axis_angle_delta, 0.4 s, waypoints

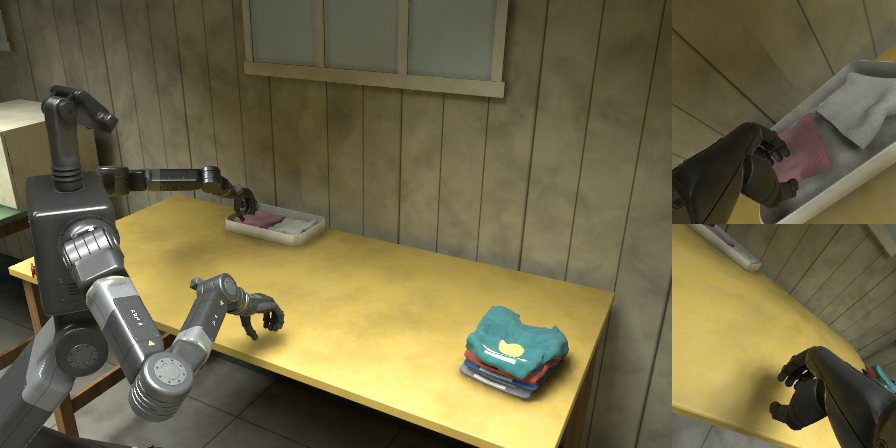R 381 -192 48, 15 8 -98, 89 42 17, 30, tips 15 24 125, 21 69 126, 4 69 125, -12 70 121, -27 72 109. L 588 527 57, 17 9 -98, -86 -48 -20, 33, tips 15 -23 124, 21 -71 125, 4 -71 125, -13 -71 122, -28 -73 109. Base. Camera -31 -1491 905, 40 83 -39, 90 -44 -2

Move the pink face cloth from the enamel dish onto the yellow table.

right position: 0.0 0.0 0.0; gripper: 3.0; thumb: 0.0 0.1 -0.1; index: 0.0 0.0 0.0; middle: 0.0 0.0 0.0; ring: 0.0 0.0 0.0; little: 0.0 -0.1 0.0
left position: 0.6 0.1 -3.0; rotation: 0.38 -0.55 -0.75 2.5; gripper: 3.3; thumb: 0.0 0.0 0.0; index: 0.0 0.0 0.0; middle: 0.0 0.0 0.0; ring: 0.0 0.0 0.0; little: 0.0 0.0 0.0
base: 0.0 0.0 0.0
